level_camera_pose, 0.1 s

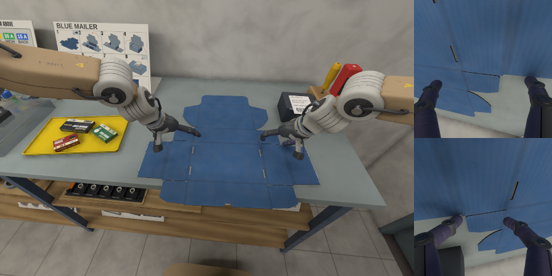R 237 469 419, -17 88 45, -97 -23 8, 64, tips 0 -40 146, 0 40 147. L -102 460 431, 25 88 39, -97 24 8, 126, tips 0 75 146, 0 -74 147. Base. Head 6 47. Camera 1344, 0 73 68, 100 0 0
R559617355483588545403477508064t500500500i500500500 L474615358525588539403524508126t500500500i500500500 B500500500 E500500

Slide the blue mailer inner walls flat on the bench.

R559618347482588543403476509065t500499500 L474615352526589538403524509126
